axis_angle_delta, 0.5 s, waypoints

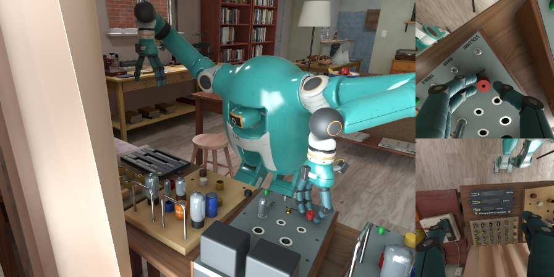R 363 -299 321, 0 0 -100, 0 100 0, 126, tips 0 -75 146, 12 74 147, -12 74 147. L 410 385 80, 0 0 -100, 54 84 0, 28, tips 0 23 145, 12 -22 147, -12 -22 146. Base. Camera 1058 603 520, -70 -61 -36, -66 75 1

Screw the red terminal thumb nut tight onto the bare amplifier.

right position: 0.0 0.0 0.0
left position: -0.2 0.0 0.0; rotation: -0.01 0.00 1.00 55.9; thumb: 0.0 0.0 0.0; index: 0.0 0.0 0.0; middle: 0.0 0.0 0.0
